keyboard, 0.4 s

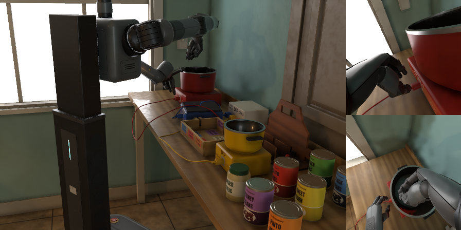R 89 294 1999, -53 83 -17, 50 47 73, 0, tips 17 44 122, 24 55 125, 6 51 125, -13 41 61. L 5 488 1971, 29 92 26, 28 18 -94, 29, tips 17 -24 124, 26 -69 125, 6 -69 125, -13 -40 67. Base. Camera 574, 0 31 95, 100 -1 0

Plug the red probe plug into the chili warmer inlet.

L> a1 r3
